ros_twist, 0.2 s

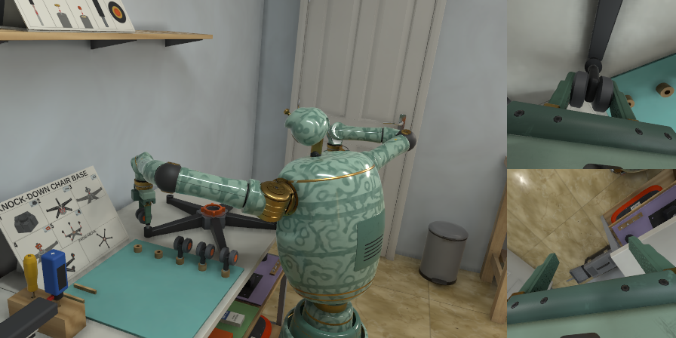R 328 -428 161, 0 -1 -100, 0 100 -1, 110. L 610 375 84, 0 -1 -100, -97 24 0, 50. Base. Camera -636 1159 791, 64 -70 -32, -72 -69 7

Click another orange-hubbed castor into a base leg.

right_twist: {linear: {x: 0.000, y: 0.000, z: 0.000}, angular: {x: 0.00, y: 0.00, z: 0.00}}
right_gripper: {position: 0.110}
left_twist: {linear: {x: 0.000, y: -0.001, z: -0.054}, angular: {x: 0.00, y: 0.00, z: 0.00}}
left_gripper: {position: 0.040}
cmd_vel: {linear: {x: 0.000, y: 0.000}, angular: {z: 0.00}}
